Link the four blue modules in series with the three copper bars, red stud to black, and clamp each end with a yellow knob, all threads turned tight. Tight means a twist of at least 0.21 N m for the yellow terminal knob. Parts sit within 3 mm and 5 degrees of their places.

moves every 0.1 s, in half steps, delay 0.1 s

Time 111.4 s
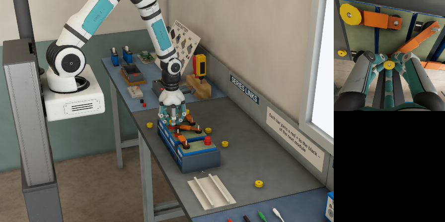C527 R498724675500600499461499408026t500479646i519493647m511517647r486516647l480493647e460570655

R499498498501394498500i502499500
R499498498500392500500t500499500i502499500m502502500l498500500
R499498498500392500500t500500501i502500501l499500501
R499498498502394501500t500499501
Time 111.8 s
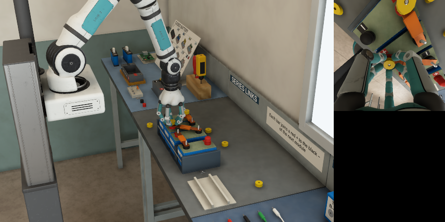C527 R498724675500600500538500408032t500476645i522492646m514519646r485519646l477492646e459570655

R499498498502394501500
R499498496500392500500
R499498496500392500500
R499498498500394500500
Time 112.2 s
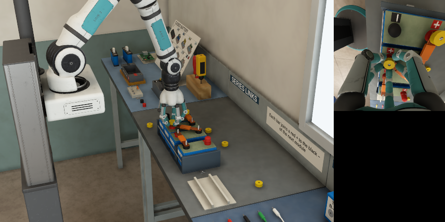C527 R498724675500600500593500463033t500475646i523493647m514520646r485519646l476492647e460569655

R499498498500394500500
R499500498500394500500
R499500498500392500500
R499498498502392501500
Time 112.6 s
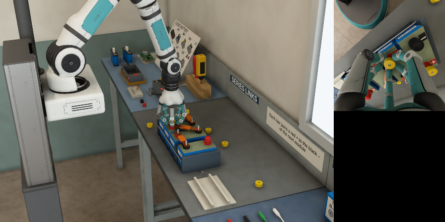C527 R498724675500600500592500540033t500475646i523493647m514520646r485519646l476492647e460570655

R499498498502394501500
R499498498500394500500
R499498498500392500500
R499498498500392500500
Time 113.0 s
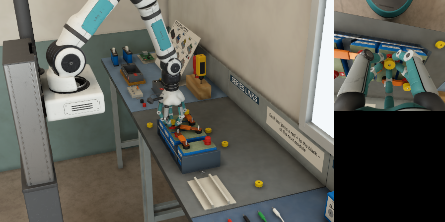C527 R498724675500600500536500593033t500475646i523493647m514520646r485519646l476492647e460570655

R499498498500394500500
R499498498500394500500
R501498498500394500500
R501498498502392501500
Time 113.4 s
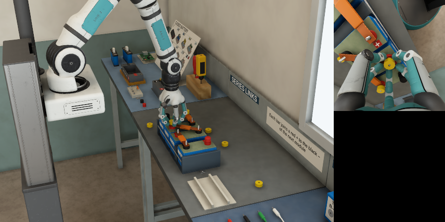C527 R498724675499600500458500591033t500475646i523493647m514520646r485519646l476492647e460570655

R499498498502392501500
R499498498501394498500t500501500i499500500l502501500
R499498498501394498500t500504500i495501500m498497500r503497500l505502500
R499498498500396500500
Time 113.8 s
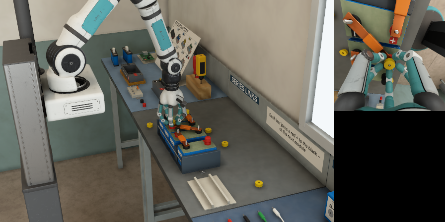C527 R498724675500600500406500533033t500475646i523493647m514520646r485519646l477492647e460570655

R499498498500428500500t500504501i495502500l505502500
R499500498502470501500t500504500i495502499m498496500r503497500l506502499
Rt500505500i497501500m498497500r500501500l506502499
Rt500506499i500500499m499499500l501500499
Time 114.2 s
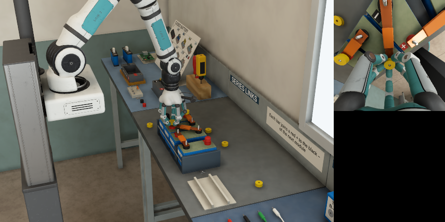C527 R498724676500600500402500482026t500480647i519494647m512517646r487517646l481494647e460570655

R497498497500504500500t500504498i494502497m497496497r504496497l507502496
R497500497500536500500t500508495i487504492m493490493r509489493l514504492
R497500497500578500500t500512492i481506489m489485489r513484489l520506488
R497498497500602500500t500512493m490487491r510486491l518506489
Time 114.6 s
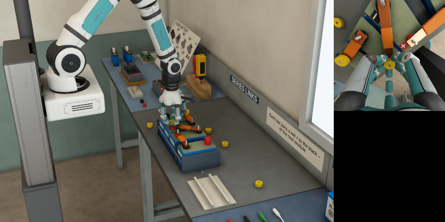C527 R498725676500600500400500492023t500482647i518494646m512516646r488516646l482495647e460570655

R499496498500606500500t500511494i483507491r510487492l518505490
R499496498500606500500t500512494i483508490m489487491
R499496498500608500500l519504490
R499496498500608500500r510486491l519504489
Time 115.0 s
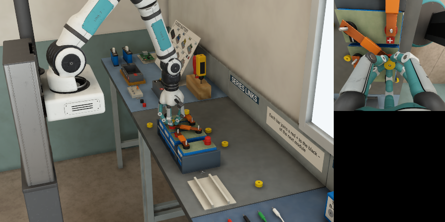C527 R498725675500600500423500564021t500482646i517493646m512515645r488515646l483495646e460570655

R499498498500608500500
R499498498500608500500
R498496499500606500500
R498496499500606500500
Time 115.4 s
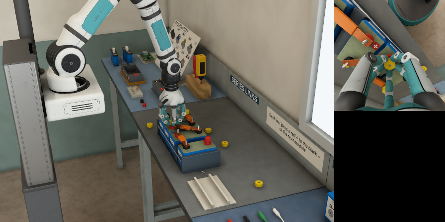C527 R498725675500600500492500600021t500483646i517494646m512515646r488515646l483495646e460570655

R501496498500608500500
R501496498500608500500
R501496498500608500500t500512493i483509489r510487491
R501496498500606500500
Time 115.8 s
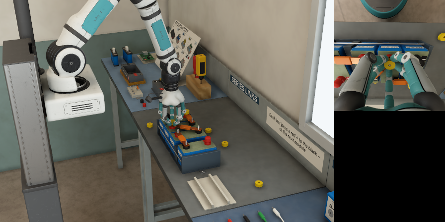C527 R498725675500600499566500575021t500482646i517494646m512515646r488515646l483495646e460570655

R501496498500606500500
R501496498501608498500
R501496498501608498500
R501496498500608500500
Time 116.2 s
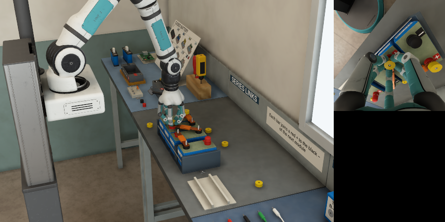C527 R497725675500600499600500506021t500482646i518494646m512515646r488515646l483495646e460570655

R501496496500608500500
R501496496501606498500
R501496496501606498500
R501496496500608500500
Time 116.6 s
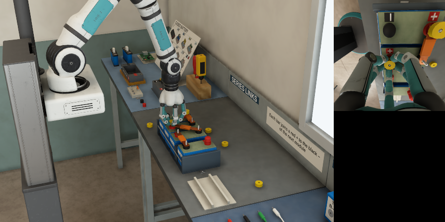C527 R498725676500600500574500433021t500482646i518494646m512515646r488515646l483495647e460570655

R501496496500608500500
R501496496500608500500i483510489m488488491l519504489
R501496496501608498500
R499496496501606498500
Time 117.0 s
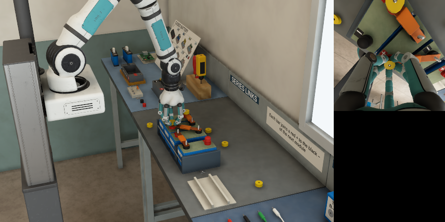C527 R498725676499600500504500400021t500482646i517494646m511515646r488515646l483495647e460570655

R499496496500594500500t500506497i491505495m495493496r506494496l510502495
R499496496500576500500t500499500i500499500m500499500r501500500l500501500
Rm501500500r500501500l499500500
R499496496500488500500t500499500i501500500
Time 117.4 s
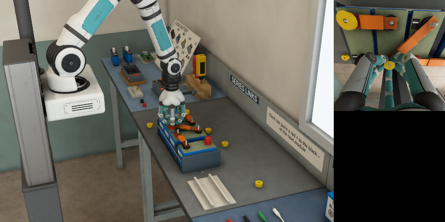C527 R498725676500600500439500421023t500482646i518494646m511516646r487516646l482494647e460570655

R499498496500444500500m500501499r500500499l500500499
R499498498500412500500t500499499i501500499m501501499r500501499l500500499
R499498498500398500500t500496499i504499500m503503500r499504499l497500499
R499498498500394500500
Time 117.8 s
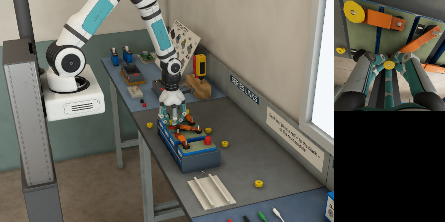C527 R498725675500600500468500405026t500480647i519494646m512517645r486517646l480493647e460570655

R499498498500392500500m502502500r499502500l496500499
R499498498500392500500m500501500r500500501l498500500
R499498498502394501500l498499500
R499498498502394501500t500499501i501500500m500500501r501500501
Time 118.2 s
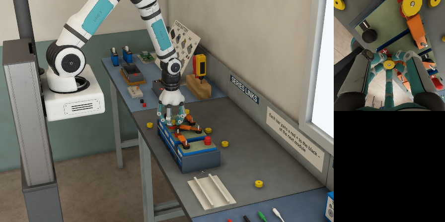C527 R498724675500600500545500411032t500476646i523492647m514519646r485520646l477493646e460570655

R499498498500394500500m500500501
R499498498500392500500r500501500
R499498498500392500500
R499498498500394500500
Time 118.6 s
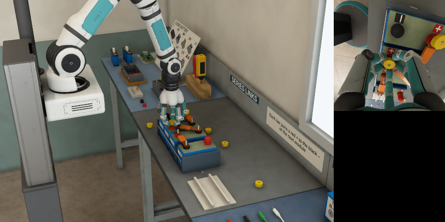C527 R498724675500600500595500470033t500475647i523492647m514520647r486520646l476492646e460570655

R499498498502394501500
R499498498502392501500
R499498496500392500500m500501500
R499498498500394500500
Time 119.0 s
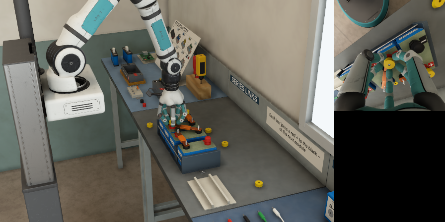C527 R498724675500600500588500547033t500475647i523492647m514520647r485520646l476492646e460570655

R499498498500394500500
R499500498500392500500
R499500498500392500500
R499498498502394501500
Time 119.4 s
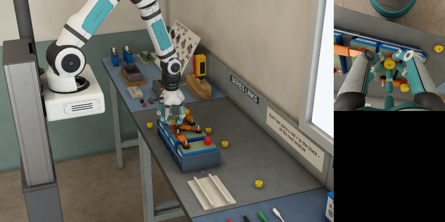C527 R498724675500600500528500596034t500475647i523492647m514520647r485520646l476492646e460570655

R499498498502394501500
R499498498501394498500
R499498498501392498500
R499498498500392500500
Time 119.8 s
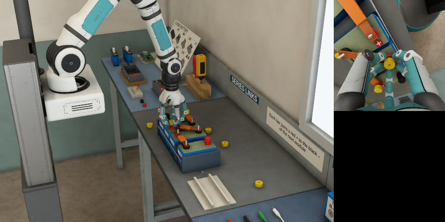C527 R498725675500600500451500587034t500475647i523492647m514521647r485520646l476492646e460570655

R499498498500394500500
R499498498500394500500t500503500i497501500m499497500r501498500l502500500
R499498498500394500500t500505500i495502500m497496500r503497500l504501500
R499498498502406501500t500506500m497496500r503497500
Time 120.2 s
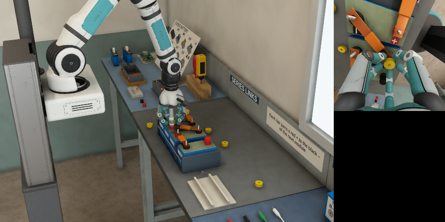C527 R498724675500600500403500526033t500475647i523493647m514520647r485520646l476492646e460570655

R499498498502446501500t500506500i495502500m497496500r503496500l504502500
R499498498500482500500t500506500i497501500m497496500r503496500l504502500
Rt500500499i499499499m497495499r503496500l504501500
Rt500504498i494501497m497496498r503496498l504501498
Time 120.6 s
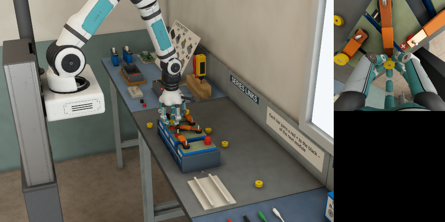C527 R498724675500600500402500482024t500481648i519495647m511516647r488517647l480494647e460570655

R499500498500514500500t500509494i487503493m493490493r507491493l510503494
R501500498500554500500t500515492i481506489m490486489r510487489l516506490
R501498498500590500500t500515492i481506489m489485489r510486490l517505490
R499498498501604498500m489486490
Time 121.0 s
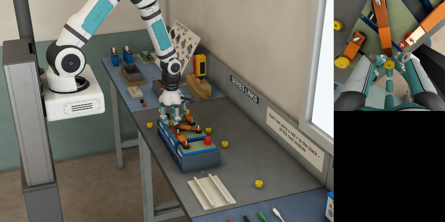C527 R498725675499600500400499499021t500482646i518495646m511515646r489516646l481495646e460570655

R499496498501606498500l516503491
R499496498500608500500t500513493
R501496498500608500500l516502491
R501496498500606500500
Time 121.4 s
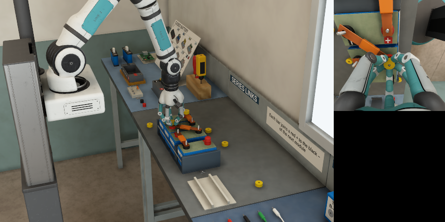C527 R498725675500600500429500570021t500482646i518495646m511515646r489516646l481495646e460570655

R501496498500606500500
R501496498500608500500
R501496498500608500500
R501496498500608500500
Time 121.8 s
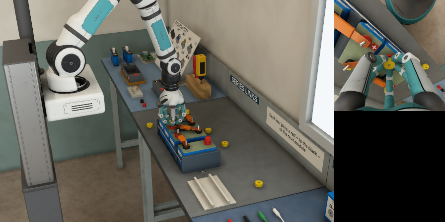C527 R498725675500600500500500600021t500482646i518495646m511515646r489515646l482495646e460570655

R501496498500606500500
R501496496501606498500i482504490m488487490l516502491
R501496496501608498500
R499496498500608500500
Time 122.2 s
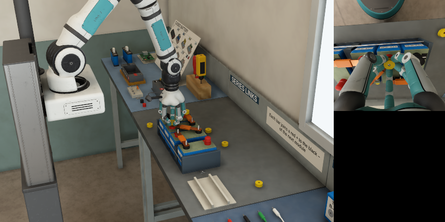C527 R498725675500600500571500570021t500482646i518495646m511515646r489515646l482494646e460570655

R499496496500606500500
R499496496500606500500
R499496496500608500500
R499496496500608500500
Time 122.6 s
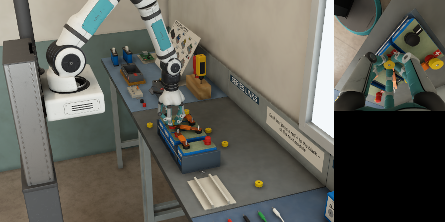C527 R498725676500600500600500498020t500482646i518495646m511515646r489515646l482494646e460570655

R499496496500606500500
R499496498500606500500
R499496498500608500500l517501491
R499496496498608499500
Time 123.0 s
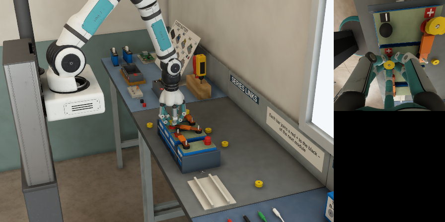C527 R498725676500600500569500427020t500482647i518495646m511515646r489515646l481494646e460570655

R499496498498608499500
R499496498500606500500
R499496498500606500500
R499496498500604500500t500511494i485503492m491489492r509490493l514502493
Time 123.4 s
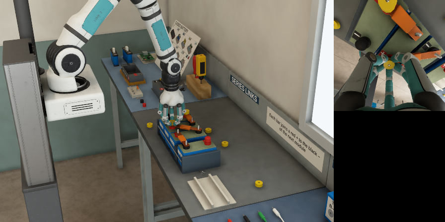C527 R498725675500600500496500400020t500482647i518495646m510515646r489515646l481494646e460570655

R499496498500588500500t500504498i494501498m496496498r503496498l505501498
R499496498500564500500t500499500i501500500m500501500r499500500l500499500
R499496498500518500500l500499500
R499496498500470500500m500501499r500500499l500499499
